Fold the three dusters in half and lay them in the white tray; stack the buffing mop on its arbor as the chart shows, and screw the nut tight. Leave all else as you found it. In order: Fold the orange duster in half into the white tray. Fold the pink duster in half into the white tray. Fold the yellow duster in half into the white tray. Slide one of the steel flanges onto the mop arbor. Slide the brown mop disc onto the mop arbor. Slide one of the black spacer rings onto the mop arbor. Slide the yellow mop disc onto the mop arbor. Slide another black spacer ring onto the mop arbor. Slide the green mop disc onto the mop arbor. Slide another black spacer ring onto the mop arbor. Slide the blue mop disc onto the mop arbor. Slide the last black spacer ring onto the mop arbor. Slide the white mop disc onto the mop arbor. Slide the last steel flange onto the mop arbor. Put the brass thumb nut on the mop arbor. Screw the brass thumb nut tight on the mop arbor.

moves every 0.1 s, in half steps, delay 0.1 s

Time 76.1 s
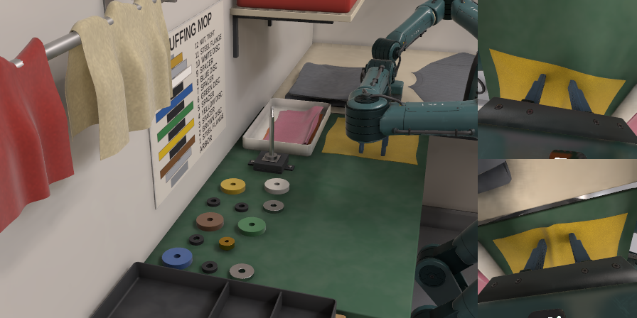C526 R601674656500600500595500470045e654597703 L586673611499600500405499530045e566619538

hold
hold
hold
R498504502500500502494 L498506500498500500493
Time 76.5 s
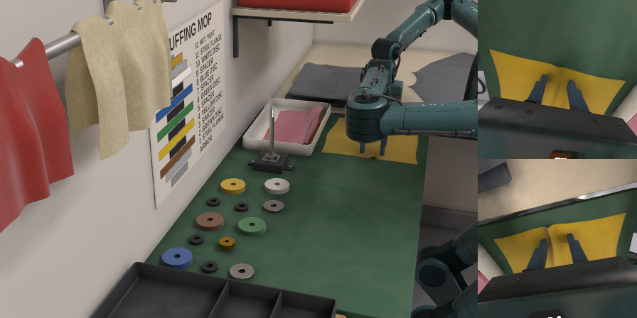C526 R601674656500600500595500470039e654597703 L586673611499600501405499530040e566619538

hold
L500506500500500500500
hold
R498504502500500500494 L500506500500500500494
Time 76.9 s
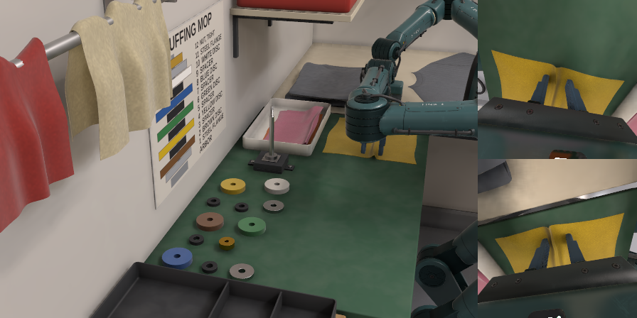C526 R601674656500600500595500470033e654597703 L586673611499600500405499530033e566619538

hold
hold
hold
R500504502500500500494 L498506500500500500494
hold
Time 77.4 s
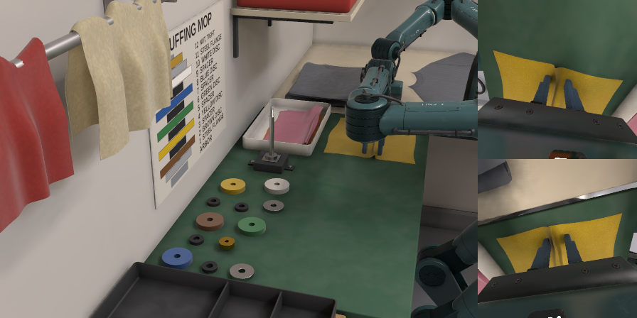C526 R600674656500600500595500470028e654597703 L586673611499600500405499530028e566619538

hold
hold
R500504502502500500494 L498506500498500500494
hold
L500506498500500500500
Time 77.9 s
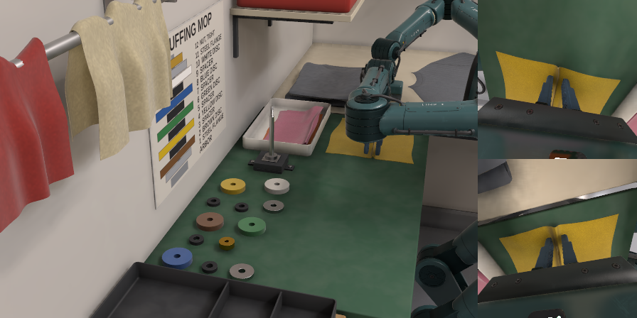C526 R600674656500600500595500470017e654597703 L586673611499600500405499531017e566619538

hold
R498504500500500500494 L500506500500500500494
hold
hold
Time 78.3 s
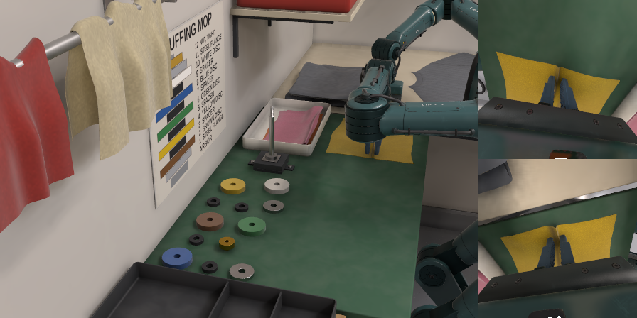C526 R600674656500600500595500470011e654597703 L586673611499600501405499531011e566619538

hold
R500504502500500502497 L500506500500500500496
R500504502500500502504
R500504502500500500490 L498506500
R498504502500500500503
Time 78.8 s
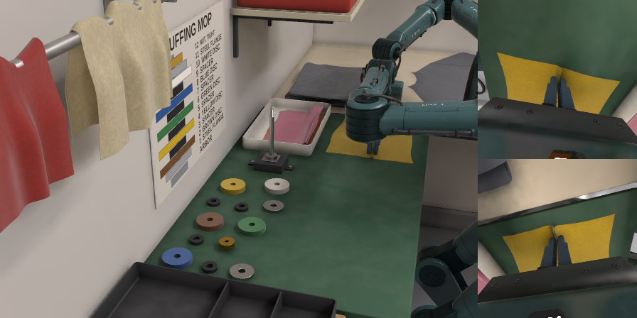C526 R600674656499600500595501470005e654597703 L586673611499600501405499531005e566619538

R498504502500500500495 L498506500498500500495
hold
hold
hold
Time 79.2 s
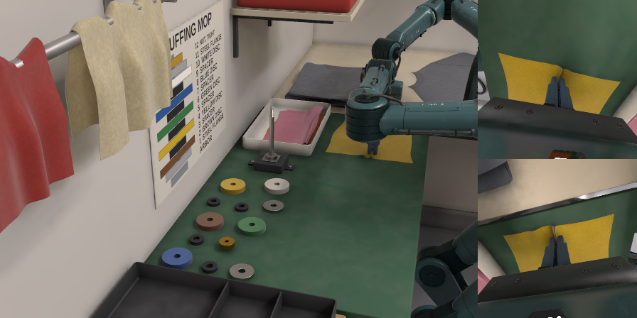C526 R600674656500600500595500470003e654597703 L587673611500600500405500531002e566619539

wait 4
R500498500 L496498499
R500490500 L496490499
R500482500 L500482500
R500476500 L502478500e498484498
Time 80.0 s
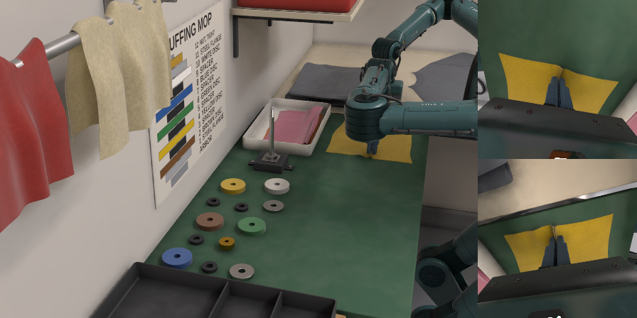C526 R600673656500600500595500469003e655597703 L586672611499600500405500531002e566618538

R500476500 L500478500e498484498
R500476500 L500476500e498486498
R500474500 L500474500500500498500e498482498
R500472500 L500472500500500500500e500482502
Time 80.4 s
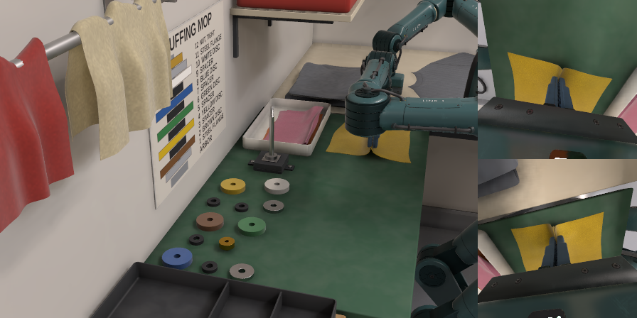C526 R600668656499600500595501469003e656595703 L586667611499600500405499531002e565615538

R496466501503500509500 L496468501503500509500
R493462503505500517500 L491464503505500517500
R491456505507500519500 L490456502507500519500
R487450504507500519500 L487450504505500519500
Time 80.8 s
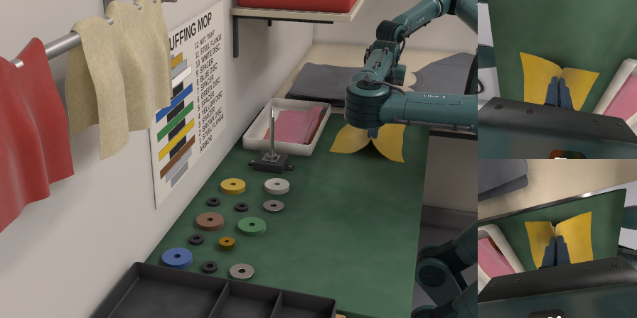C526 R600660657493600502595507470003e659593704 L585660611494600502405493531002e565610538

R483446503507500521500e522482499 L483446503505498521500
R483442505507500521500 L481444505507500521500
R481442505507500521500 L481446505507500521500
R479446507507500521500 L477448505507500521500
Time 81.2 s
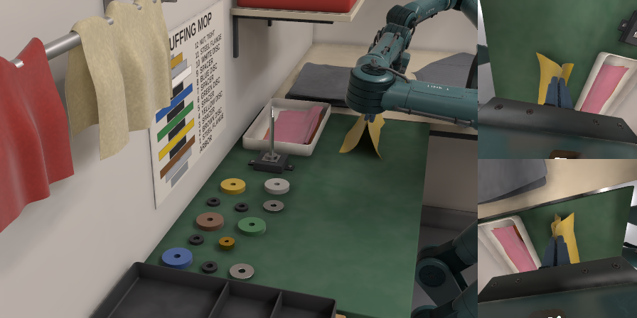C526 R596649658478597507593523470003e664590704 L582649612479597507407478530002e566602539

R479454507507500519500 L477452507507500521500
R477458507507500519500 L475458506507500521500
R475468506507500521500 L475470506505500521500
R474478508507500521500 L472478508505500521500
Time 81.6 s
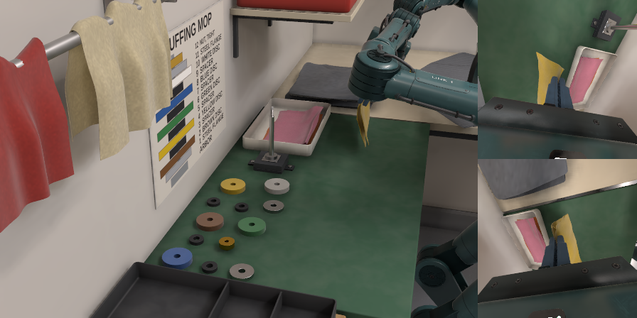C526 R592638659464592512588538472003e666589704 L577638613464592512412462528002e567595538

R470486510507500523500 L468486509507500523500
R462492510507498523500 L464492511509500524500
R455496513509498524500e496500499 L455494513509500524500
R449494514508500526500 L447496514509500524500
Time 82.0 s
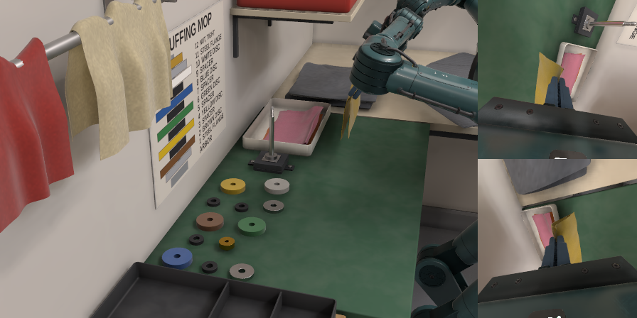C526 R585635661449585516581553474003e667590704 L570635615449584516419446526002e568593538

R443492515508500526500 L443496515508500526500e501490494
R441494517508500526500 L443494517508500526500
R443494517508500526500 L443494517508500526500
R443496517507500523500 L443496517509502524500
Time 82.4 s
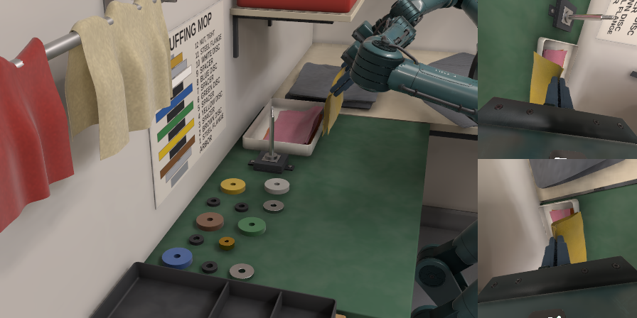C526 R573633664435573521569569478003e664590704 L558633619434573520431431522002e568591537

R445498516505500519500 L445496518505500517500
R447498516504500515500 L447498516504500513500
R449498516504500511500e475496494 L447500516504500511500
R447498516502500510500e473494492 L445500516504500511500
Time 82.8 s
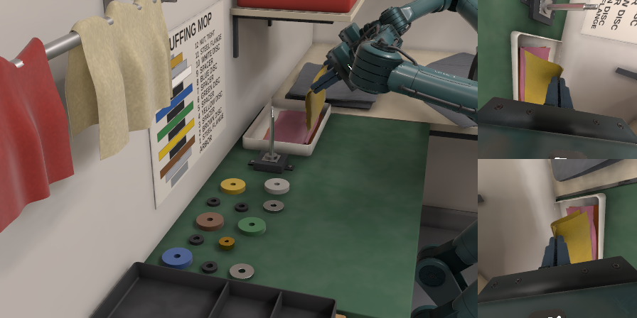C526 R561633668425562524559579481003e659591703 L546633622425562523441422519002e567592537

R447500516502500510500 L447500516502500510500
R449500516502500510500 L449500516502502510500
R449500514504500511500 L451500517504500511500
R451500515504500511500 L451500515505500509500
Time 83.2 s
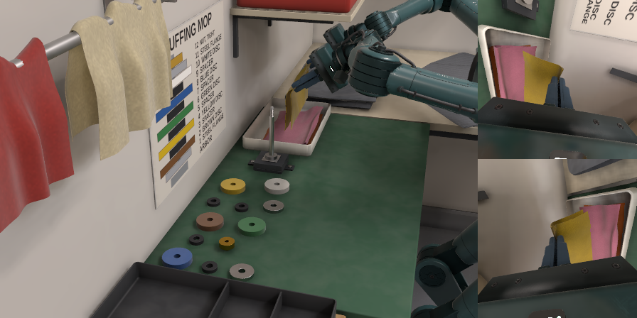C526 R549633672421556525553583483003e652591701 L535633626421556525447417517002e567594538

R453502515 L455502515
R457502514 L457504516e502504510
R457506514e474496488 L457506514e502504512
R459508514 L459506514e502508512
